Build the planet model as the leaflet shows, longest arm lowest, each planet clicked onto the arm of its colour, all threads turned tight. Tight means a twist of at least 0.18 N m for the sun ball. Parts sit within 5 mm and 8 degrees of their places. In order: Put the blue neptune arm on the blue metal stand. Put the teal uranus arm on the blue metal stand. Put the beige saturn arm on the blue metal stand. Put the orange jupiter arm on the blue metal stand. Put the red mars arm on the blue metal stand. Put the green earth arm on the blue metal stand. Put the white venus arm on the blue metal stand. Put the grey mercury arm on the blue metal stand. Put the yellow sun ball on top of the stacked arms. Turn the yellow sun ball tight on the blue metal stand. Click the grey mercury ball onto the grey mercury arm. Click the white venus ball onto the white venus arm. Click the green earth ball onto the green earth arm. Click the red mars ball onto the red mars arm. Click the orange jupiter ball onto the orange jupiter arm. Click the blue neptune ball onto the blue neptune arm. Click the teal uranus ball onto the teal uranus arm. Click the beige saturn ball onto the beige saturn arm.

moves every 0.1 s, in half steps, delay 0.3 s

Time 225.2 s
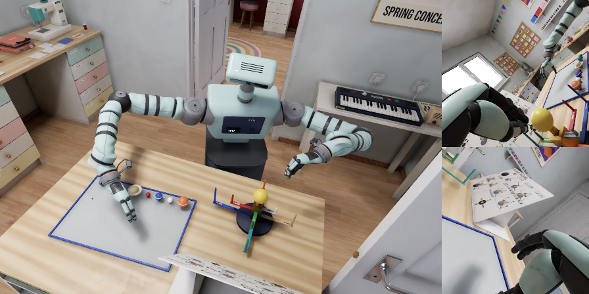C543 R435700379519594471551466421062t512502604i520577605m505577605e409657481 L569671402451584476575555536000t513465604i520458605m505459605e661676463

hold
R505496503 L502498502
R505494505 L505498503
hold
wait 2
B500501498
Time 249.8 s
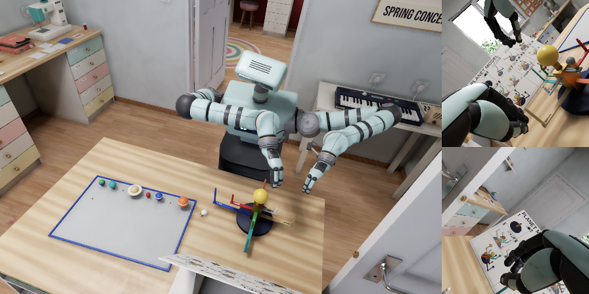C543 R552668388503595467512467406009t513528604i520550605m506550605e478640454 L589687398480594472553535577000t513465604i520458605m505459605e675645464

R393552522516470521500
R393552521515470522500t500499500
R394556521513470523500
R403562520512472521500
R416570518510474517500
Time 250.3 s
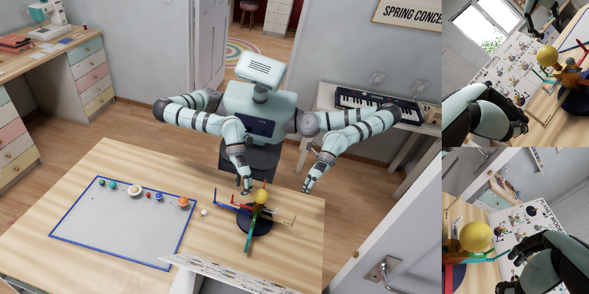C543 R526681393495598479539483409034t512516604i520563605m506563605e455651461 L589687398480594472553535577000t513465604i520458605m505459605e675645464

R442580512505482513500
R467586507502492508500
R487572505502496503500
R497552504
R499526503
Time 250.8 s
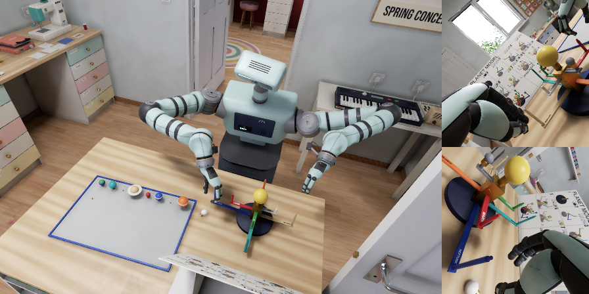C543 R502700397482597484561498421035t512516604i520563605m506563605e440663471 L589687399480594472553534577000t513465604i520458605m505459605e675645464

hold
hold
R501496502
R501500502
R497510499
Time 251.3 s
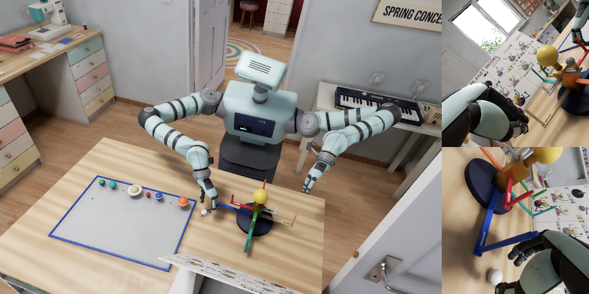C543 R500713398481597485563500422035t512516604i520563605m506563605e439669472 L589687399480594472553534577000t513465604i520458605m505459605e675645464

R495522496
R494526497
R495524498
R496520500
R496516500
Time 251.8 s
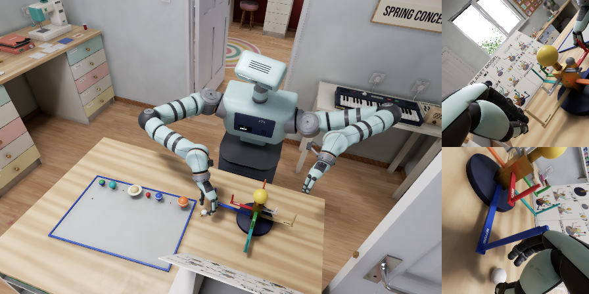C543 R500716397481597485563500422035t512516604i520563605m506563605e439671472 L589687398480594472553534577000t513465604i520458605m505459605e675645464

R496508500
R498500501
hold
hold
Rt500503500i500498500m500497500
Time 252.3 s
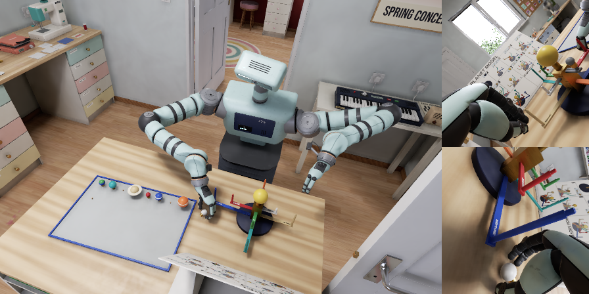C543 R499721396481597485563500422035t512516604i520563605m506563605e439674472 L589687398480594472553534577000t513465604i520458605m505459605e675645464

Rt500505500i500496500m500495500
Rt500505500i500496500m500495500
Rt500505500i500496500m500495500
Rt500504500i500496500m500495500
Rt500504500i500496500m500495500
Rt500504500i500496500m500495500
Rt500504500i500496500m500495500
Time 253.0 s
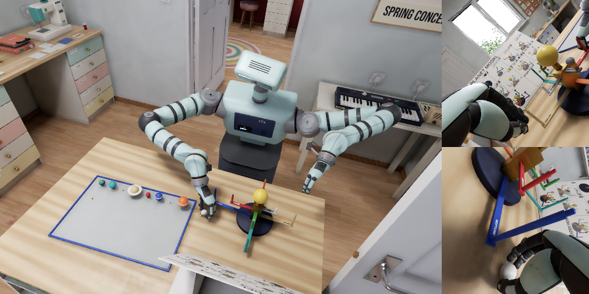C543 R499721396481597485563500422024t513521604i520558605m505557605e439674472 L589687398480594472553534577000t513465604i520458605m505459605e675645464

Rt500499500i500496500m500500499
Ri500495500m500500499
Rt500505499i499499500m500497499
Rt501512497i499498499m500494499
Ri499499499
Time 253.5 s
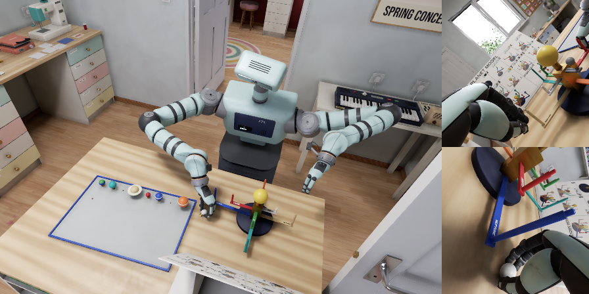C543 R499721396481597485563500422018t513522605i521553605m506553605e439674472 L589687398480594472553534577000t513465604i520458605m505459605e675645464

Rt501511497i499497499
Rt501511497m499494497
hold
Ri499495498
R499494503
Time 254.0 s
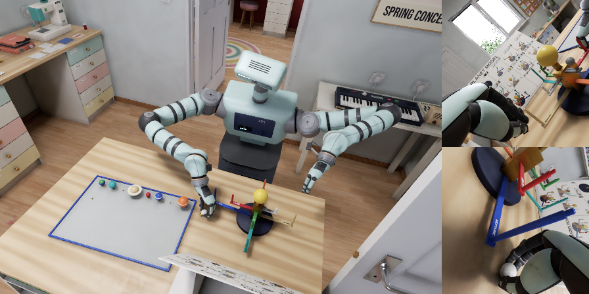C543 R499721396481597485563500422016t513524604i520553605m506553606e439674472 L589687399480594472553534577000t513465604i520458605m505459605e675645464

R499472503t500511497m500494498
R501444502500502500500t500512497i500496499
R500420504501502497500
R499406507504502495500
R497414520513508483500
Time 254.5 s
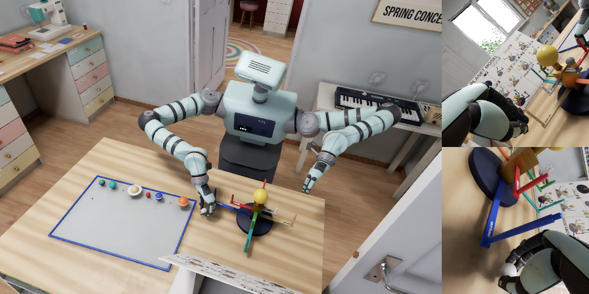C543 R499717396481597485563500422015t513524604i520553605m505552605e439673472 L589687398480594472553534577000t513465604i520458605m505459605e675645464

R494432533524514466500i499495499m500493497
R491456544531516453500t500513496i499494498m500492496
R488478553534518446500e470504544
R488494555535520444500t500514496e467514551
R488504555534522442500
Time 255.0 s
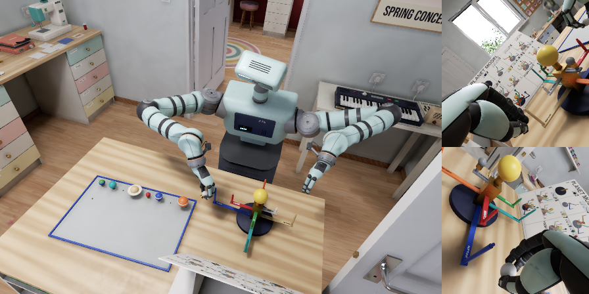C543 R499697402499600498556499417015t513525605i520553605m505552605e438662475 L589687398480594472553535577000t513465604i520458605m505459605e675645464

R489512557530522439500
R490518559527520439500
R490528556524520441500
R491540553520518443500
R493562541517514456500e486566549
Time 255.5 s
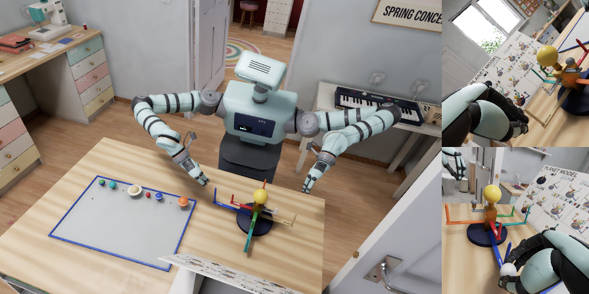C543 R497697417552583521539499408015t513525605i520552605m506552605e428667490 L589687398480594472553534577000t513465604i520458605m505459605e675645464

R496578525510508474500e495582528
R500572512504504486500e501570513
R500554504
R502528503
hold
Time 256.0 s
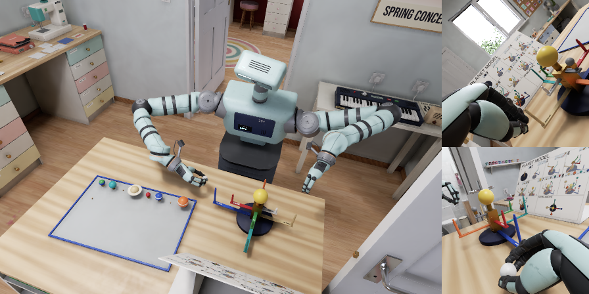C543 R496711428582553522526500404015t513525605i520552605m506552605e423682506 L588687399480594472553534577000t513465604i520458605m505459605e675645464

hold
hold
R501502502
R501506502
R501508502
R499508503
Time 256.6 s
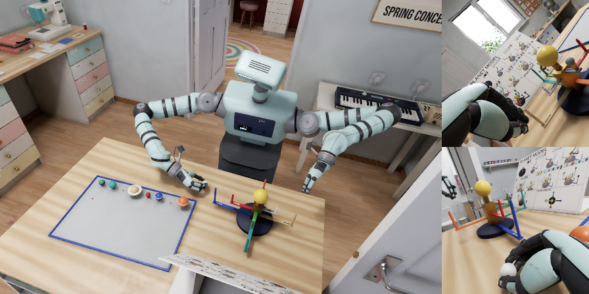C543 R497717428582552522526500403015t513525605i520552605m506552605e424687507 L589687399480594472553534577000t513465604i520458605m505459605e675645464

R499506503
R500506500
hold
hold
Rt499511497i499497499m499494498
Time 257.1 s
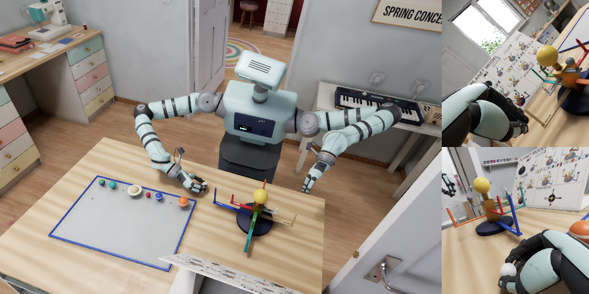C543 R497719428582552522526500404015t513525605i520552605m506552605e424689507 L588687399480594472553534577000t513465604i520458605m505459605e675645464

Rt500504499i500499500m500498499
Rt500499500i500501500m500501500
Rt500499500i500501500
Rt500498500i500502500m500502500
Rt500498500i500502500m500503500
Rt500494500i500506500m500507500
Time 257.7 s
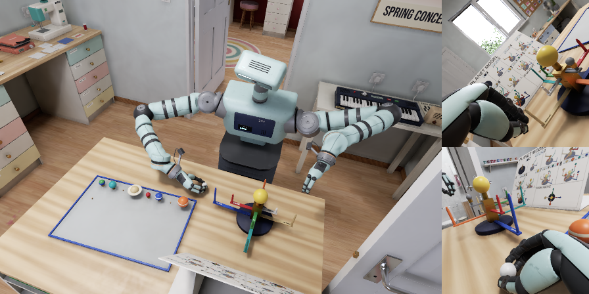C543 R496720428582552522526500403017t514524605i520553605m505552605e424689507 L589687399480594472553534577000t513465604i520458605m505459605e675646463

Rt499491500i500510500m500510500
Ri500508500m500509500
Rt499496499
hold
hold
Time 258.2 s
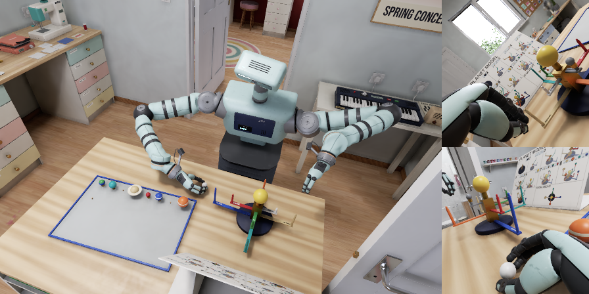C543 R497720427582552522526500403029t513518605i520560605m506559605e424690507 L589687399480594472553534577000t513465604i520458605m505459605e675646464

hold
hold
R502478503t500502500i500499500m500498500
R502458503499500503500t500504500i499498500
R501456502494496510500t500502500
R502464503486492520500t500504500m500498500
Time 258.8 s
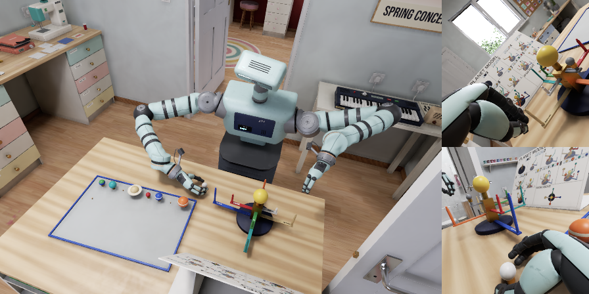C543 R497720428582552522526500403038t513514604i520564605m506565605e424689507 L588687399480594472553534577000t513465604i520458605m505459605e675645464

R504476503477490529500t500499500m500500501
R505486504471488535500
R506488506469488538500m500501500
R506488506469490538500
R506490506467492535500
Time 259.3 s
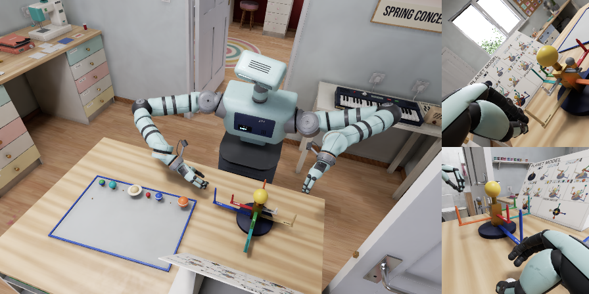C543 R497712428570568519533493406033t513517604i520562605m506562605e423682506 L589687399480594472553534577000t513465604i520458605m505459605e675646464

R504492507464492534500
R507490508464494534500
R507492508464496534500
R504494507466496529500
R504494507470498524500
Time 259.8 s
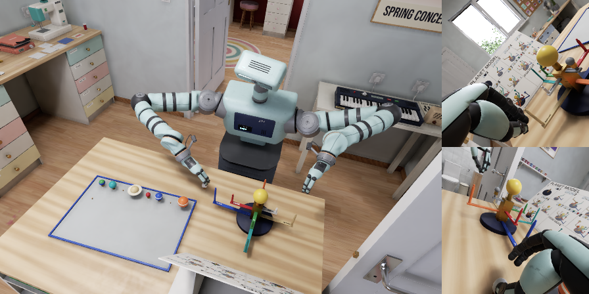C543 R497711428541591498546477414034t513516604i519562605m506563605e423674507 L589687399480594472553534577000t513465604i520458605m505459605e675646463

R503494505479500516500
R502496503487500510500
hold
R501498502498500501500
hold
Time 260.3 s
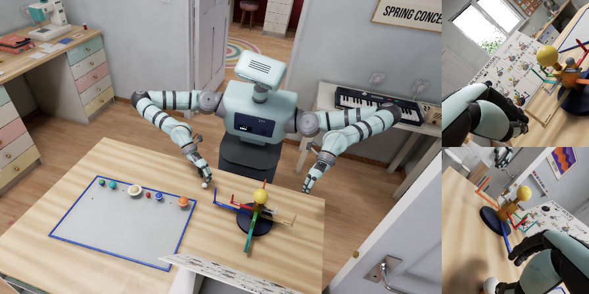C543 R497710429521594474553467422034t513516604i519562605m506563605e423672509 L589687399480594472553534577000t513465604i520458605m505459605e675646463

hold
R499512503
R498526501500498500500
R498528501
R499524503
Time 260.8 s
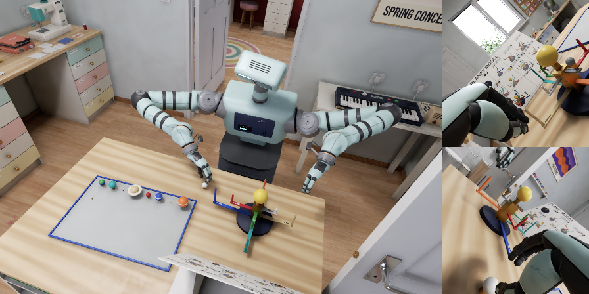C543 R497710429519594472554466423034t513516604i519562605m506563605e423673509 L589687399480594472553534577000t513465604i520458605m505459605e675646463

R499520503
R501516502
R502510503
hold
hold
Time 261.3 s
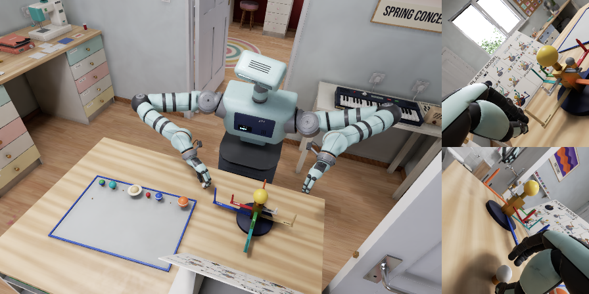C543 R497718429520594472555466423034t513516604i519562605m506563605e423677509 L589687399480594472553534577000t513465604i520458605m505459605e675646463

hold
R500496500t500505500i501496500m500495500
R502496499499502498500t500511500i501490500m500489500
Ri500489500m500488500
Rt500510500i500491500m500495500
Rt500500501m500495500
Rt500501499i500500499m500498499
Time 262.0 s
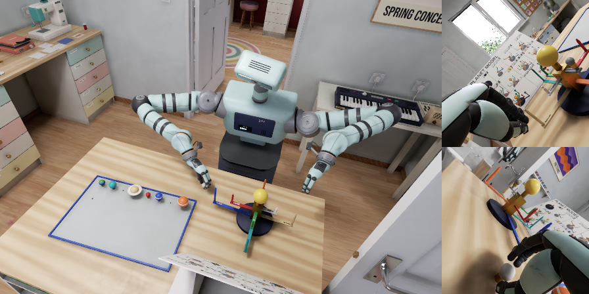C543 R497719428520594472554465423027t513519604i520559605m506559605e423678509 L589687399480594472553534577000t513465604i520458605m505459605e675646463

Rt501506498i499498499m500496498
Rt502513496i499496498m499495497
R498498501
Rt501512496i499494498m499494498
Ri499493498m500494498
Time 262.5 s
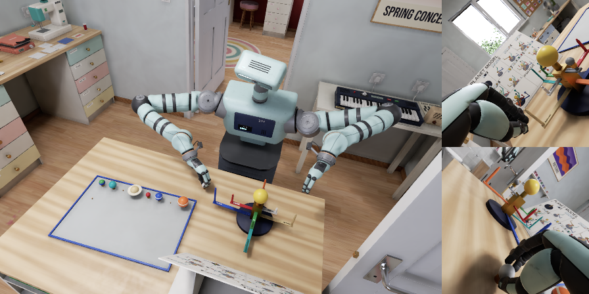C543 R497718428520594472554465423016t512524604i520553605m506552605e423678509 L589687399480594472553534577000t513465604i520458605m505459605e675646463

Rt501511497
hold
hold
R501474502 L501486502
R508448502 L499476503
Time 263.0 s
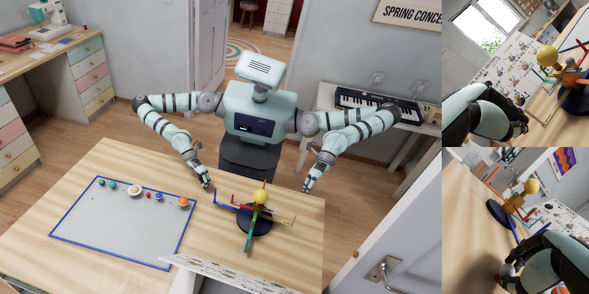C543 R497718428520594472554465423014t513526604i521552605m505552605e423678509 L589687399480594472553534577000t513465604i520458605m505459605e675646463

R534434499500506500500e506478467 L500474504
R564430496500510500500 L502478503
R586436493498514501500 L503486501
R598444491498516501500
R605444487500518500500
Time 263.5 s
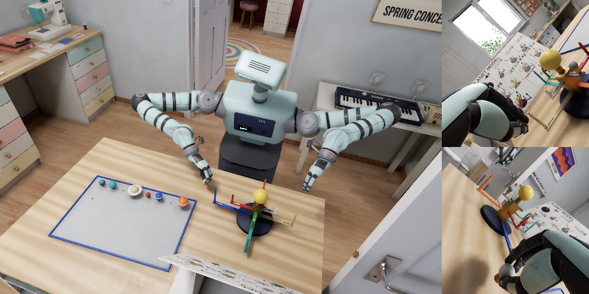C543 R500710428520594472552465422014t513525604i521552605m505551605e423674506 L588684399480594472553534577000t513465604i520458605m505459605e675645464

R608446483500518500500
R605446471498520501500
R598444458498520501500
R588444444498520501500
R578446431497520499500
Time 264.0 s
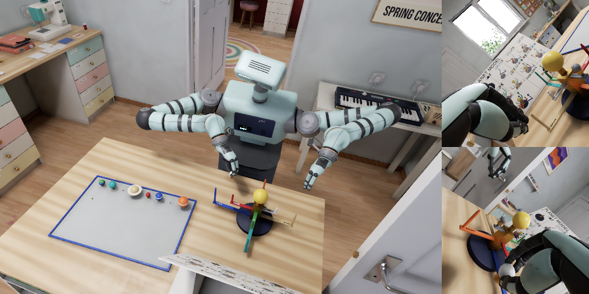C543 R527694424515594469540466415014t513525604i521552605m505551605e438672472 L588683398480594472553534577000t513465604i520458605m505459605e675645464

R565448420497520499500
R556450411497520499500
R551462407497518499500
R548480411497516499500
R533520433497512499500
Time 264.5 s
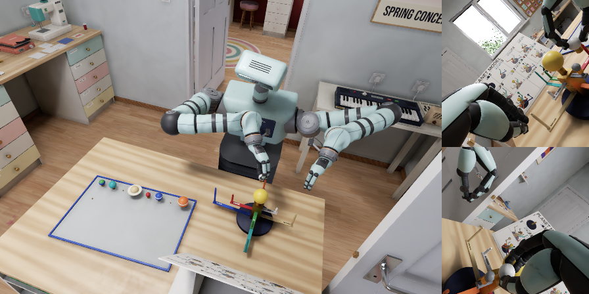C543 R550680407507594467524466409014t513525604i521552605m505551605e468658452 L589683399480594472553534577000t513465604i520458605m505459605e675645464

R515556462497508499500
R502562483
R495548496
R497526502499500498500
hold
